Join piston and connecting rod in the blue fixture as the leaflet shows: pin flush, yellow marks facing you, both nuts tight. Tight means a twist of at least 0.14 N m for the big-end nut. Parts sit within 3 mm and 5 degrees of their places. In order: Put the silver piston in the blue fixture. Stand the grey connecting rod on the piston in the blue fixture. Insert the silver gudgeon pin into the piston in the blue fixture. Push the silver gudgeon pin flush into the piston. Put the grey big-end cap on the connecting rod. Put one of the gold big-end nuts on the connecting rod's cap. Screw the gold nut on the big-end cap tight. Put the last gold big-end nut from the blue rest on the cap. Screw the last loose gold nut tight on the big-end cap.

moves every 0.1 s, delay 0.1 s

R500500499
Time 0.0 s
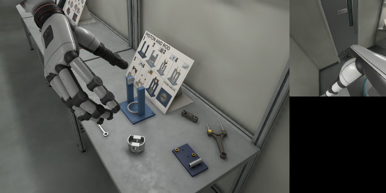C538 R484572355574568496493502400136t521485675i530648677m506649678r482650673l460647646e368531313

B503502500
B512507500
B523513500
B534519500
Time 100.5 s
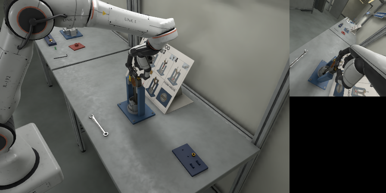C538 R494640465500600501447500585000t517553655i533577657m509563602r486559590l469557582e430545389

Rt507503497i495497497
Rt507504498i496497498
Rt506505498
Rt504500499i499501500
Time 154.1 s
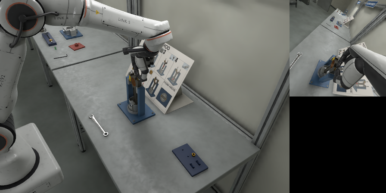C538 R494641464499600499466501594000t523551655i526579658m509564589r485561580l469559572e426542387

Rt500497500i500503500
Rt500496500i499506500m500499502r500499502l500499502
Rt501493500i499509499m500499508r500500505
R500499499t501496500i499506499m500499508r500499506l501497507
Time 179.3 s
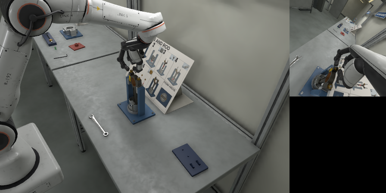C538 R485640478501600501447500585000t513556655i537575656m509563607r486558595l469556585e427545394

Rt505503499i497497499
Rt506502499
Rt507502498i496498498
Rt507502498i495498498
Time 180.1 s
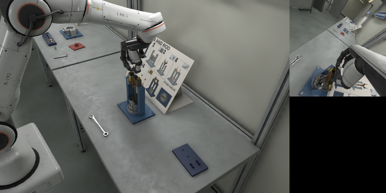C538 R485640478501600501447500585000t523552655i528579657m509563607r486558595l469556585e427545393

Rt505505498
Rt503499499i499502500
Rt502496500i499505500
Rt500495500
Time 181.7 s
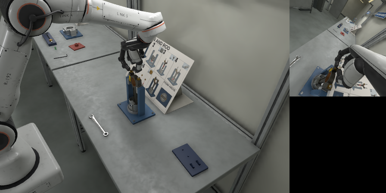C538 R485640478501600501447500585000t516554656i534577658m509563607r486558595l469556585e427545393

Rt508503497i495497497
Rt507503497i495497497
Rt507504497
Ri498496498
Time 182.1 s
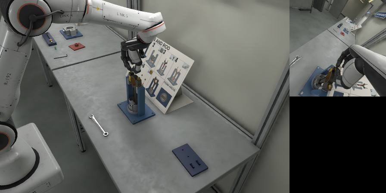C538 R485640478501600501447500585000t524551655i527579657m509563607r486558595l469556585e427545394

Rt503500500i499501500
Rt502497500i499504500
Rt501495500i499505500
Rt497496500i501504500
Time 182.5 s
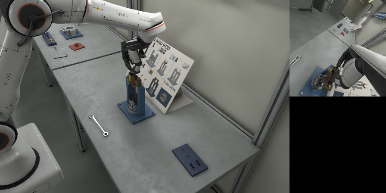C538 R485640478501600501447500585002t526549655i526582657m509563607r486558595l469556585e427545394

Rt491499500i507501500
Rt487504500i511496500
Rt488507500i511494500
Rt494507499i505494499
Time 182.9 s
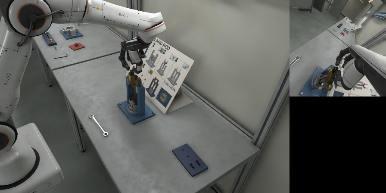C538 R485640478501600501447500585000t513551655i537580657m509563607r486558595l469556585e427545394

Rt501506499i500494499
Rt505506499i496494499
Rt506506499i496494499
Rt505503499i497497499
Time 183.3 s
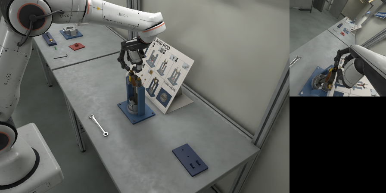C538 R485640478501600501447500585000t513556655i536575657m509563607r486558595l469556585e427545393

Rt506502499i497497498
Rt507502498i496498497
Rt507502498i495498497
Rt508502498i495498497
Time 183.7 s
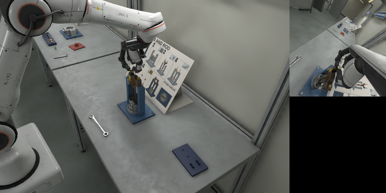C538 R485640478501600501447500585000t517554655i533577658m509563607r486558595l469556585e427545394

Rt508503498i495497498
Rt507504498i496496498
Rt506504498i497496498
Rt505505497
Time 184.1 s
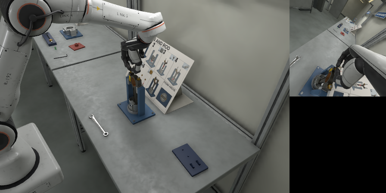C538 R485640478501600501447500585000t524551656i527579657m509563607r486558595l469556585e427545394

Rt503498499i499503500
Rt501495499i499505500
Rt499495500i500505500
Rt494498500i505502500
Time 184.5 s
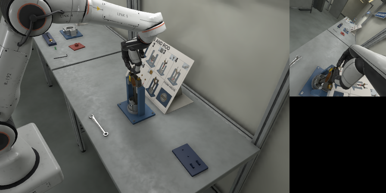C538 R485640478501600501447500585005t526547655i526583657m509563607r486558595l469556585e427545394

Rt488502500i510498500
Rt487506500i512495500
Rt491507500i507494500
Rt498507499i502494499
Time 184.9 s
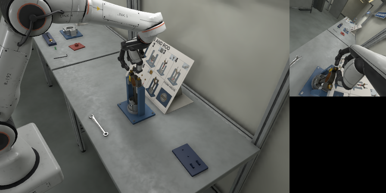C538 R485640478501600501447500585000t512552655i539579657m509563607r486558595l469556585e427545394

Rt504506499i497494498
Rt505506499i495494498
Rt505503500
R499500499t505503499i497497499
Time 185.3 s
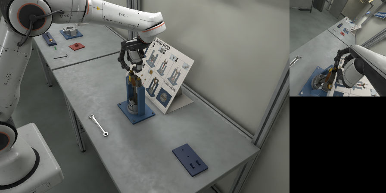C538 R485640478501600501447500585000t513556655i536575657m509563607r486558595l469556585e427545393

Rt507502498i497497498
Rt507502498i496498498
Rt508502498i495498497
Rt508503497i495498497
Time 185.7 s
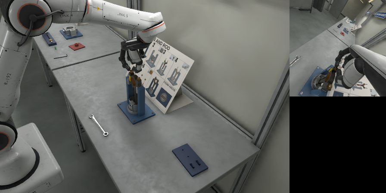C538 R485640478501600501447500585000t518553656i532578658m509563607r486558595l469556585e427545394

Rt507504497i495497497
Rt507504498
Ri498496498
Rt503499499i499501500
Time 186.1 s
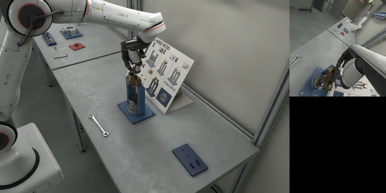C538 R485640478501600501447500585000t525551656i526579657m509563607r486558595l469556585e427545394

Rt502496499i499504500
Rt501495499i499505500
Rt496497500i503504500
Rt490501500i508500500
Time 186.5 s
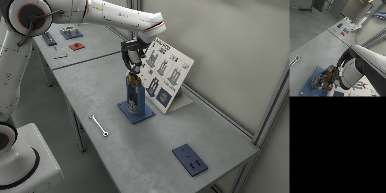C538 R485640478501600501447500585005t526547655i526583657m509563607r486558595l469556585e427545394

Rt487505500i512496500
Rt489507500i510494500
Rt495506500i504494500
Rt501506500i498494499
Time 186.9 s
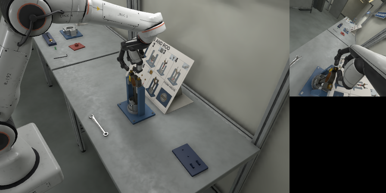C538 R485640478501600501447500585000t512554655i539577657m509563607r486558595l469556585e427545394

Rt505506499i495493498
Rt506504499
Ri497497499
Rt506503498i497498498
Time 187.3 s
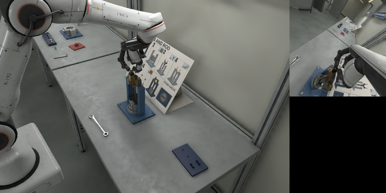C538 R485640478501600501447500585000t514555655i535575657m509563607r486558595l469556585e427545394

Rt507502498i496498498
Rt508502498i496498498
Rt508503498i495498498
Rt508503497i495497497
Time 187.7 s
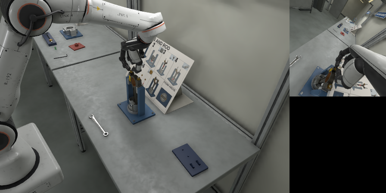C538 R485640478501600501447500585000t520553656i531578658m509563607r486558595l469556585e427545394

Rt507504497i496497497
hold
Rt503500500i498501500
Rt502497499i498503500
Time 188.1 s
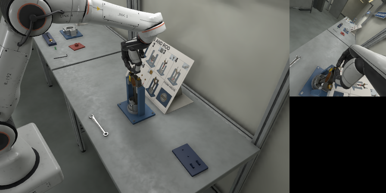C538 R485640478501600501447500585000t525551655i526579657m509563607r486558595l469556585e427545394

Rt502495499i499505500
Rt498496500i501504500
Rt492499500i506501500
Rt488503500i511497500
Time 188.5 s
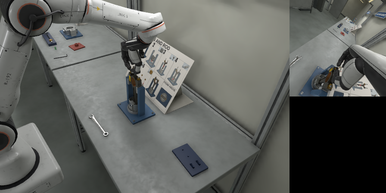C538 R485640478501600501447500585005t523547655i528583657m509563607r486558595l469556585e427545394

Rt487506500i511494500
Rt493507500i506494500
Rt499507500i500494499
Rt504507499i496494498
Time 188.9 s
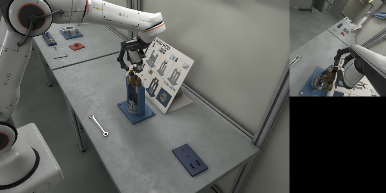C538 R485640478501600501447500585000t512555655i538576657m509563607r486558595l469556585e427545394

Rt506506499i496494498
Rt505503499i497497499
Rt506502499
Rt507502498i496498498
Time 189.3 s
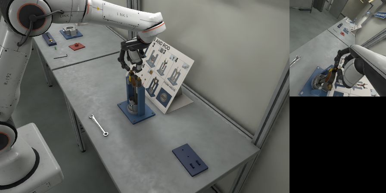C538 R485640478501600501447500585000t514555656i535575657m509563607r486558595l469556585e427545393

Rt508502498i496498498
Rt508502498i495498498
Rt508503497i495497497
Rt507504497i495497497
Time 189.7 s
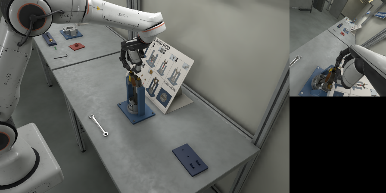C538 R485640478501600501447500585000t521552656i530578658m509563607r486558595l469556585e427545394

Rt506504497
Rt505505498i499496498
Rt503499499i499502500
Rt502496499i499505500
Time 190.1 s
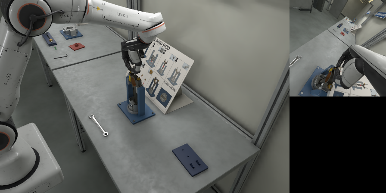C538 R485640478501600501447500585000t526551655i526579657m509563607r486558595l469556585e427545394

Rt500495500
Rt495497500i504503500
Rt489501500i509499500
Rt487505500i512495500
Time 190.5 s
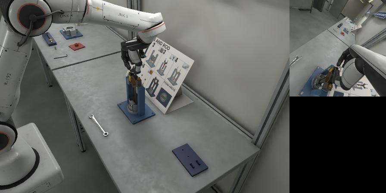C538 R485640478501600501447500585004t521547655i531583657m509563607r486558595l469556585e427545394

Rt490507500i508494500
Rt497507500i503494500
Rt503507499i498494498
Rt505506499i495494498
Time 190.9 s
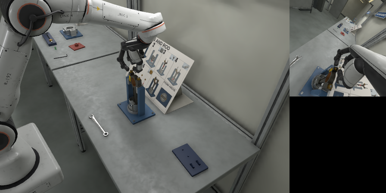C538 R485640478501600501447500585000t513556655i537574656m509563607r486558595l469556585e427545394

Rt505504499
R499500499t505503499
Rt506503498i497497498
Rt507502498i496498498
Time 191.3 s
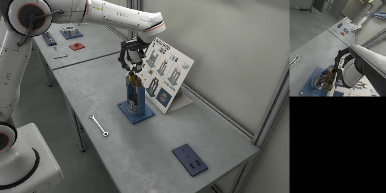C538 R485640478501600501447500585000t515554656i534576657m509563607r486558595l469556585e427545393

Rt508502498i495498498
Rt508503497i495497497
Rt507503497i495497497
Rt507504498
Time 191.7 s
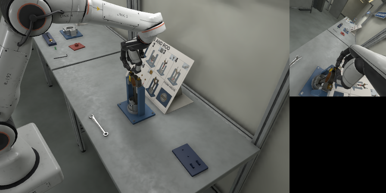C538 R485640478501600501447500585000t522552655i528579657m509563607r486558595l469556585e427545394

Rt506505498i498496498
Rt503500499i499501500
Rt502497499i499504500
Rt501496499i499505500
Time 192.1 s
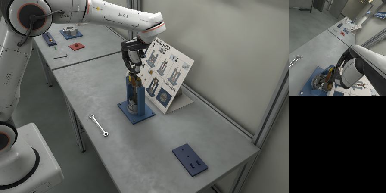C538 R485640478501600501447500585000t526550655i526580657m509563607r486558595l469556585e427545394

Rt498496500i502504500
Rt491499500i507501500
Rt487504500i511497500
Rt487507500i510494500
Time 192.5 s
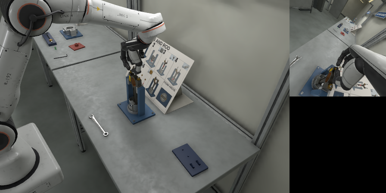C538 R485640478501600501447500585001t515550655i535582657m509563607r486558595l469556585e427545394

Rt494507500i505494500
Rt501506499i500494499
Rt505506499i496494498
Rt506506499i496494498
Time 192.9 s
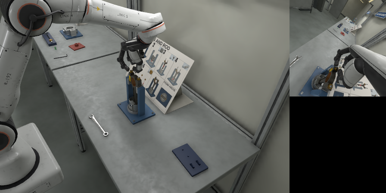C538 R485640478501600501447500585000t513556654i537574656m509563607r486558595l469556585e427545394

Rt505503500i497497499
Rt506502499
Rt507502498i496498498
Rt508502498i495498498
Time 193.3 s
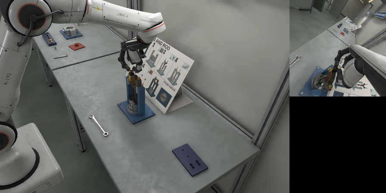C538 R485640478501600501447500585000t516554655i534577658m509563607r486558595l469556585e427545394

Rt508503498i494498498
Rt508503498
Rt507504497i496497497
Rt506504497
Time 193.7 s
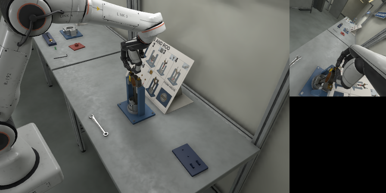C538 R485640478501600501447500585000t523552656i528579657m509563607r486558595l469556585e427545394

Rt505505497i499496498
Rt503498499i499503500
Rt502495499i499505500
Rt499496500i500505500
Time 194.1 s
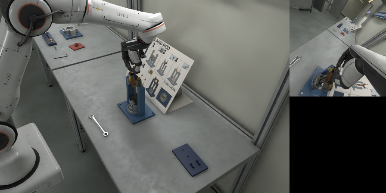C538 R485640478501600501447500585003t527548654i526582657m509563607r486558595l469556585e427545394

Rt494498500i505502500
Rt488502500i510498500
Rt487506500i512495500
Rt491507500i507494500
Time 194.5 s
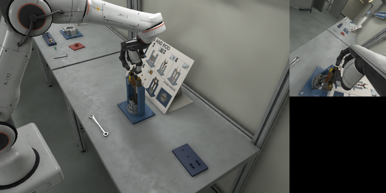C538 R485640478501600501447500585001t515550655i536581657m509563607r486558595l469556585e427545394

Rt498506500i502494500
Rt503506499i496494498
Rt505506499i495494498
Rt505504500
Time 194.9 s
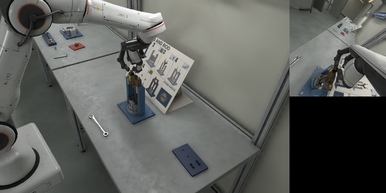C538 R485640478501600501447500585000t513556655i536575657m509563607r486558595l469556585e427545394

Ri497497499
Rt507502498
Rt507502498i496498498
Rt508502497i495498497
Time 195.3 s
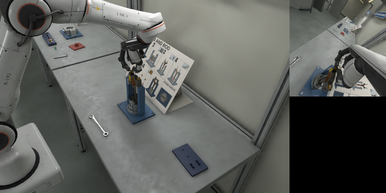C538 R485640479501600501447500585000t516554656i534576658m509563607r486558595l469556585e427545394

Rt508503497i495498497
Rt507504497i495497497
Rt507504498
hold
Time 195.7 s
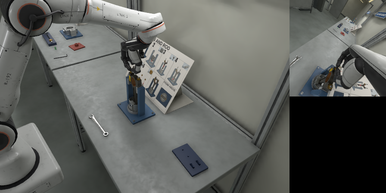C538 R485640478501600501447500585000t523551655i527579657m509563607r486558595l469556585e427545394

Rt503499499i499501500
Rt502496499i499504500
Rt501495499i499505500
Rt496497500i502504500
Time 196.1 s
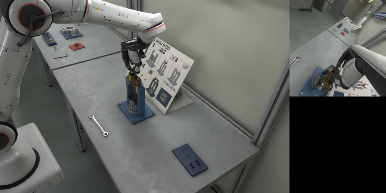C538 R485640478501600501447500585004t526547654i526583657m509563607r486558595l469556585e427545394

Rt490501500i508500500
Rt487505500i512496500
Rt489506500i510494500
Rt495506500i504494500
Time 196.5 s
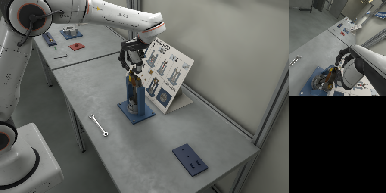C538 R485640478501600501447500585000t512552655i539579657m509563607r486558595l469556585e427545394

Rt501506500i498494499
Rt505507499i495493498
Rt506505499
Rt505503499i497497499
